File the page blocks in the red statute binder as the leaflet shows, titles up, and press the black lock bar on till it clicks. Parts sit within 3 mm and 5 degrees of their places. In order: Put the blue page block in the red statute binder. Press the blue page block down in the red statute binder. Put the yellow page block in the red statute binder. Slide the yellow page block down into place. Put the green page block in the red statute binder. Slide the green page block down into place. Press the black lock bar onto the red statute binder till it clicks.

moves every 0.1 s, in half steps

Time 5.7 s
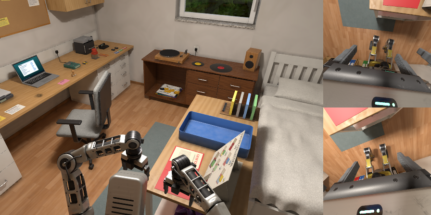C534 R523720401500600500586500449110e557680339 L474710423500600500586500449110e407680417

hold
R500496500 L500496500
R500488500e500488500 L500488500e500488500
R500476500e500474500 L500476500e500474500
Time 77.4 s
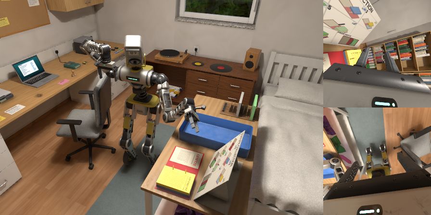C534 R411678607500600500406500535110e366638660 L554709506511526404446421472044e519750594

B480500490
B475500487
B470501485
B465501483
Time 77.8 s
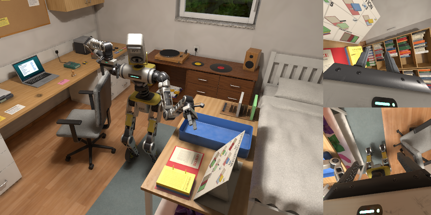C534 R412678620500600500408500539110e369638673 L551708513507526404445421474044e520750602

B460501480
B456501477
L498500499 B451501475
L498500499 B447501473
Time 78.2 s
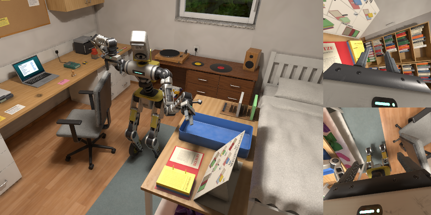C534 R416678642500600500411500545110e376638697 L546709525500526403443421478044e522750615

B443501471
B440502469
B437502468
B434502467
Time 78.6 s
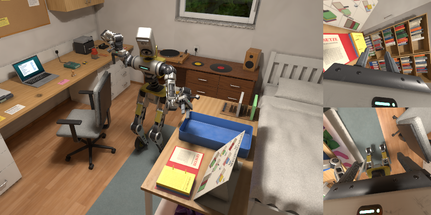C534 R423678671500600500415500553110e388638729 L542709542491526404441421484044e526750634

B431502466
R499500502 B430502464
B429502463
B427503463
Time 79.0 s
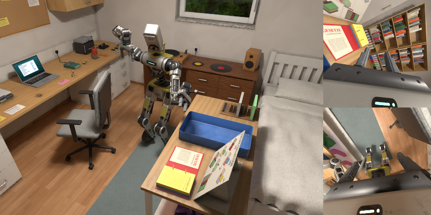C534 R435678703500600500422500562110e406638764 L538708562481526405440421491044e532750655

B426503463
B426503463
B427502463
B428502463
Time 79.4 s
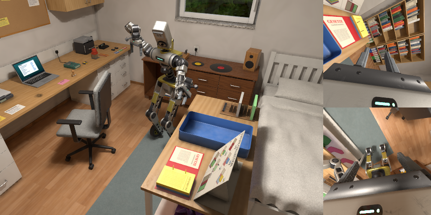C534 R451678735500600500429500571110e429638799 L538708583470526408439421497044e542750676

B429502464
B430503464
B431502465
B434502467
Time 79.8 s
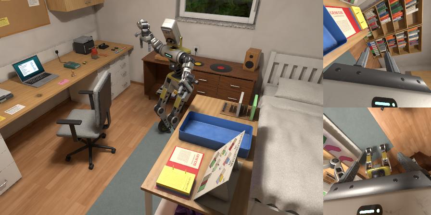C534 R469678764500600500437500578110e455638830 L540708603460526412439421504044e554750695

B437502469
B440502470
R501500498 B444501471
B448501473
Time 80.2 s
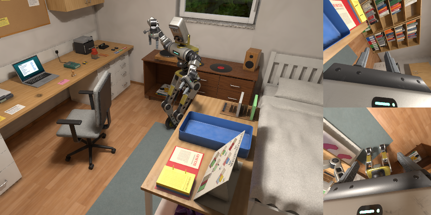C534 R487678786500600500445500583110e480638854 L542708620452526416440421510044e565750710

B452501475
B456501478
B460501480
B465501483
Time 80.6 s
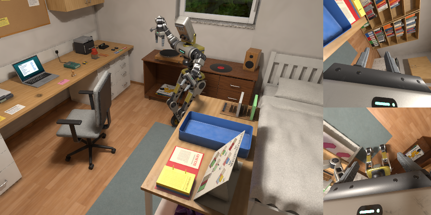C534 R501678801500600500450500587110e499638870 L546708632447526419441421514044e575750721

R499500497 L503500499 B471500485
B477500488
B482500490
B487500493
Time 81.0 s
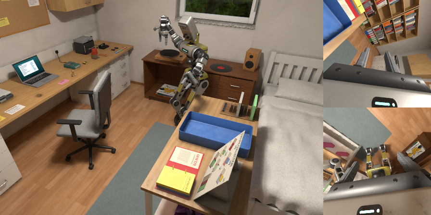C534 R509678808500600500453500589110e511638878 L548708638444526421441421516044e580750726

B492500496
L498502499 B495500502
B489500515
B477499533
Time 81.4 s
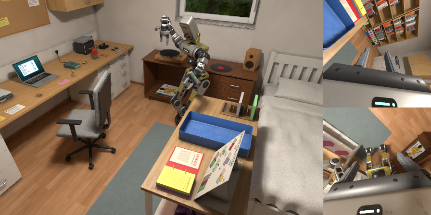C534 R512678808501600500451500587110e513638879 L555709638446526420440421514044e585750728

L508498501499500502500 B465498549
R508498501 L510496501 B458498557
B458498557
B464499549
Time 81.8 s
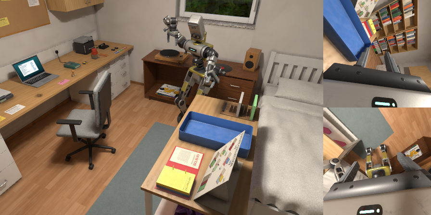C534 R533678804500600500437500578110e521638874 L604708644460525412440420504044e616750737

B476499535
R496500501 B490500516
L492502497
hold
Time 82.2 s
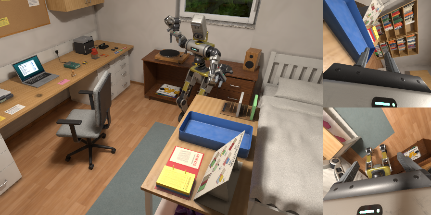C534 R538678804500600500434500575110e524638873 L616709647464526410439421502044e627750742

L498500499
hold
hold
hold
L522502499501500498500
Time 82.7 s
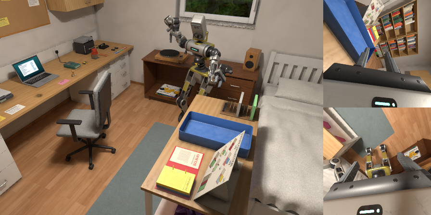C534 R538678804500600500434500575110e524638873 L615708647464526410439420502044e627750742

L547504497501502496500
L569508496503508486500
L577510497504514476500
L587512498504516470500
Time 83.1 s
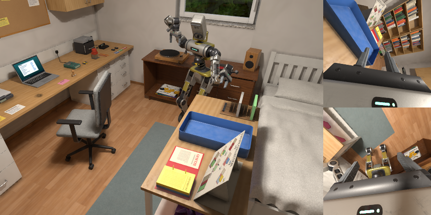C534 R538678804500600500434500575110e524638873 L629710646462531413432427504044e637748739

L594512498505518468500
L600514499505518468500
L604518500505516468500
L606520500505516468500
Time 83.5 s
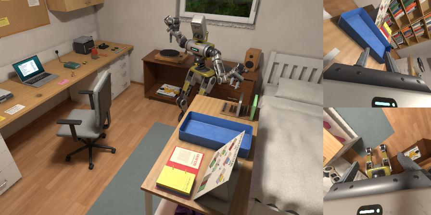C534 R538678804500600500434500575110e524638873 L650713646460543419417445512044e655743736

L608520501506516470500
L608522501506516470500
L606526500505516468500
L601532501505516468500
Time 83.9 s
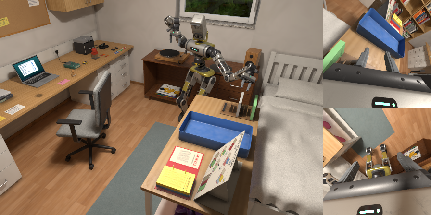C534 R538678804500600500434500575110e524638873 L674718646461555426409465522044e669734736

L599536502505516468500
L590542503505516466500
L580546502505516466500
L565552501505514468500
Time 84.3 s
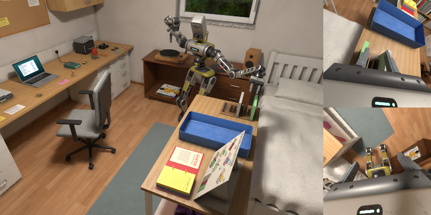C534 R538678804500600500434500575110e524638873 L693727646467566433407487533044e679726737

L550556502503512472500
L531554502502508482500
L515546501503504492500
L504528501
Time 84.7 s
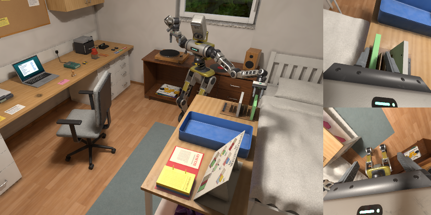C534 R538678804500600500434500575110e524638873 L701738646472571436408499540044e681726738

hold
hold
hold
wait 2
L497498497
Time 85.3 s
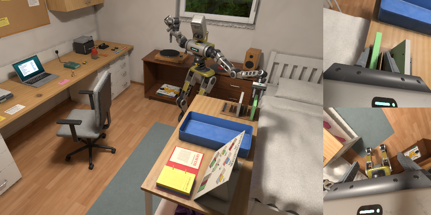C534 R538678804500600500434500575110e524638873 L701739647472572436408499539044e680726738

hold
hold
hold
L502520501499500497500
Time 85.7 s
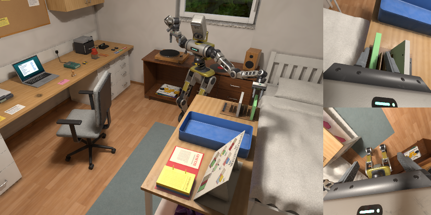C534 R538678804500600500434500575110e524638873 L700739646472572436408499539044e680726738

L502538501
L502552501
L502554501
L503550499
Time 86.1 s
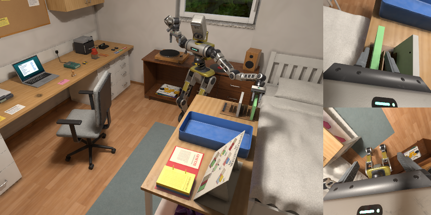C534 R538678804500600500434500575110e524638873 L701749646473572436408500540044e679731740

L500538500
L500520500
hold
hold
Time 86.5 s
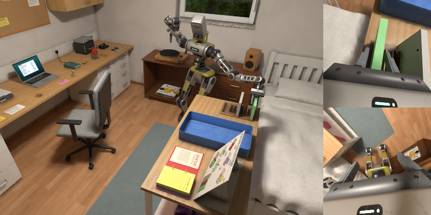C534 R538678804500600500434500575110e524638873 L701754646473572436408500540044e678733741

hold
L500500500500500500460
L500500500500500500460
L500500500500500500460
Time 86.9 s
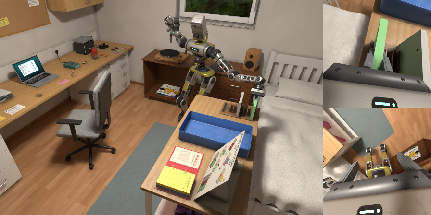C534 R538678804500600500434500575110e524638873 L701754646473572436408500540020e678733741

L500500500500500500481
L500496500
L500478500
L500454500
L502424501
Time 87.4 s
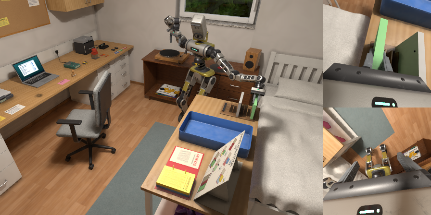C534 R538678804500600500434500575110e524638873 L701750646473572436408500539020e679731740

L498408499
L484402492498498506500
L468404483498494512500
L453410477497492514500
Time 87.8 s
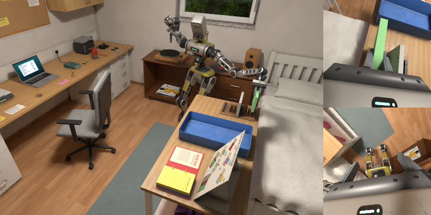C534 R538678804500600500434500575110e524638873 L698731644471571435407496537020e680722737

L439416475497492516500
L429426473497494514500
L424432474495494513500
L420438474495494513500
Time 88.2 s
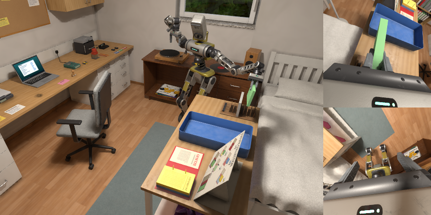C534 R538678804500600500434500575110e524638873 L683715639468566432406487532020e679716733

L415440477497494514500
L410444478498494512500
L410448479496496511500
L414456481495496513500
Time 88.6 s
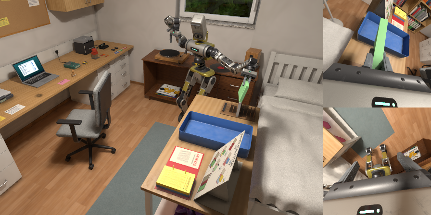C534 R538678804500600500434500575110e524638873 L664703634466563430406480528020e676710731

L421462483497494514500
L436472489498496512500
L454480493
L476488496
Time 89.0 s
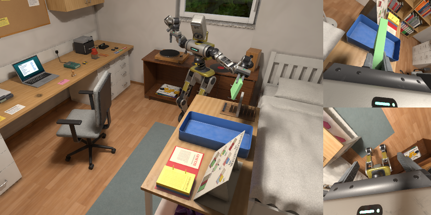C534 R538678804500600500434500575110e524638873 L650697631463559428407473525020e671709728

L492494499499500502500
hold
hold
B501500499
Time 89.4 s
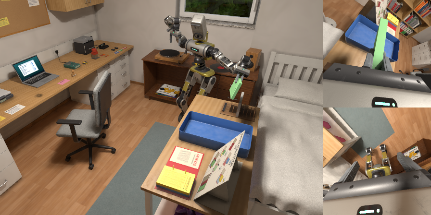C534 R538678804500600500434500575110e524638873 L649697631463559428407473525020e670708727

B508500489
B519499473
L492500499 B531499456
L488500498 B538498445
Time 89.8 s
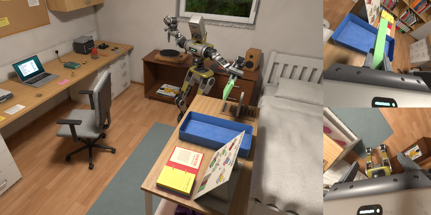C534 R530678805500600500440500580110e520638875 L628697624458559431409472532020e656708719

R496502501 B540498442
R499500504 B536498447
B528499459
B515500477
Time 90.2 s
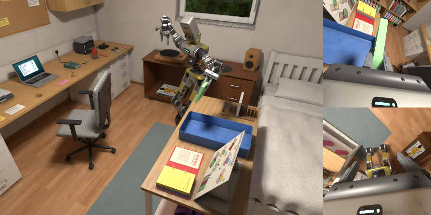C534 R511678809500600500453500588110e513639880 L579697615448559439415473546020e622709704

L508494503 B505500494
R508496501 L514494503 B504500504
B509500507
R496502499 B516500508
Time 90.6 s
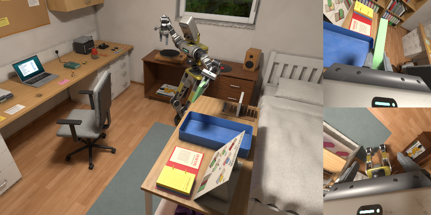C534 R509678808500600500453500588110e511638878 L577696614447559439416472546020e620708703

L494502500 B522500511
B528500514
B533500516
B538501519
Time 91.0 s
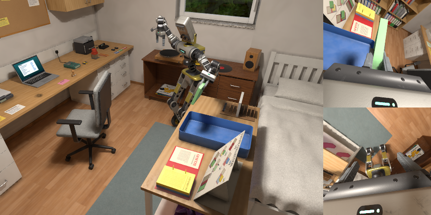C534 R500678799500600500450500586110e499638870 L575697608450559437414473543020e615709699

B542501521
L503498499 B547501524
R500500500 B551501526
B555502528
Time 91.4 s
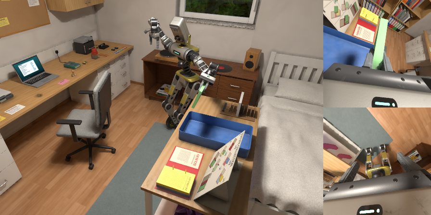C534 R485678783500600500444500583110e479638853 L574697597455559433411473536020e607708691

B558502529
B561502531
B564502533
B567502535
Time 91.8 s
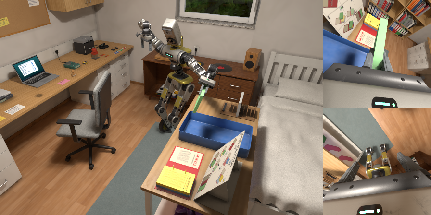C534 R467678759500600500436500577110e454638828 L573697583461559429408473528020e597708679

B569502535
B571502536
R500500500 B572502537
B573503538
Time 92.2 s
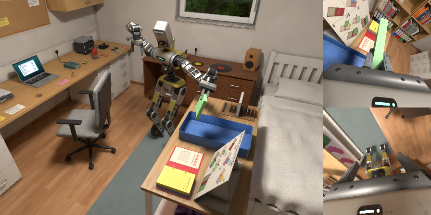C534 R449678730500600500428500569110e429638798 L574697567469559425405473518020e587708665

B573503537
L502498501 B574502537
B573502537
B572503537
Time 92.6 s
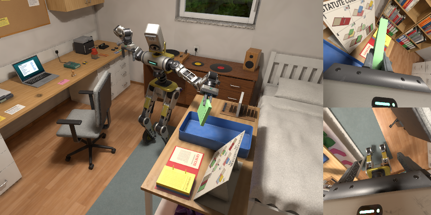C534 R433678697500600500421500561110e406638762 L576697550478559422404473507020e578708649

B571503537
B570502536
B568502534
B565502533
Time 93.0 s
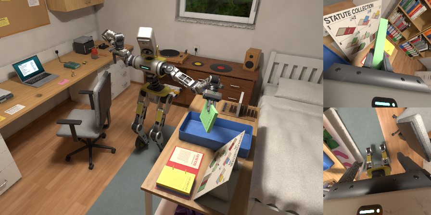C534 R422678665500600500414500552110e388638727 L581697534486559420404473496020e572708633

B562502532
B558501530
B555501528
B551501526
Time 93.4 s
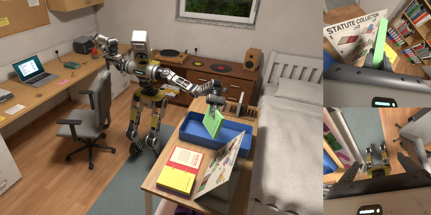C534 R416678637500600500410500543110e376638695 L586697521494559420405473487020e568708619

B547501524
L499498502 B543501522
B538501520
B533501517
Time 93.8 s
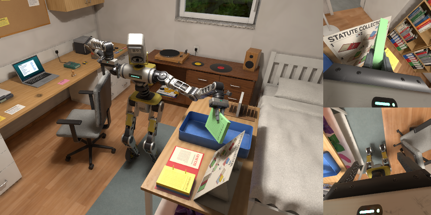C534 R413678616500600500407500537110e369638672 L590697512499559419406473481020e566709608

L497496501 B528500514
B523500511
B517500509
L501496503 B512500506
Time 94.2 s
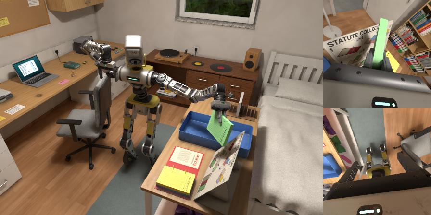C534 R412678605500600500406500534110e366638658 L593697507502559419407473477020e565709602

B506500503
hold
hold
L491500490495496507500
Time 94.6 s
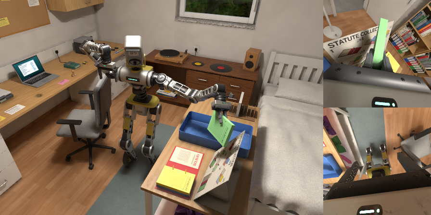C534 R412678603500600500406500533110e366638657 L593697507503559419407473477020e565708601

L479504474490492511500
L469508462485488518500
L461510455483486524500
L451516445481484525500
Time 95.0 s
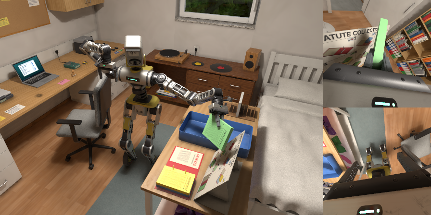C534 R412678603500600500406500533110e366638657 L587699499502552414413458472020e562714599

L443522438478482526500
L436528435478482526500
L432532439480484527500
L429538442480484527500
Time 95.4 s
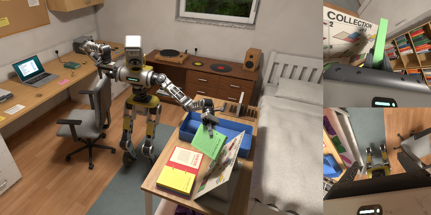C534 R412678603500600500406500533110e366638657 L574706485506539408428438469020e552724593

L428542445478484526500
L427546454478484526500
L429548461478484528500
L431552468478484528500
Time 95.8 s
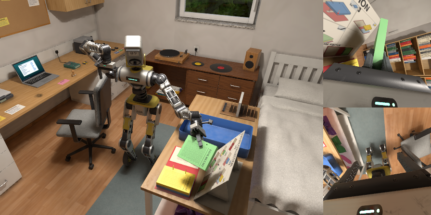C534 R412678603500600500406500533110e366638657 L558716474511525404446420472020e539736590

L432558477480484527500
L437560487480482527500
L443560493480482527500
L449562501478484528500
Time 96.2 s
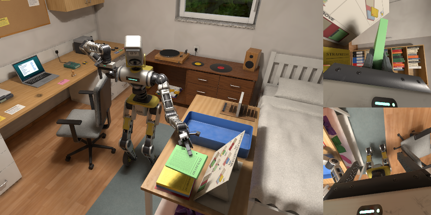C534 R412678603500600500406500533110e366638657 L545730471521514403467408479020e520747590

L455562508478484528500
L461564514478482526500
L467562516478482526500
L475566517481486525500
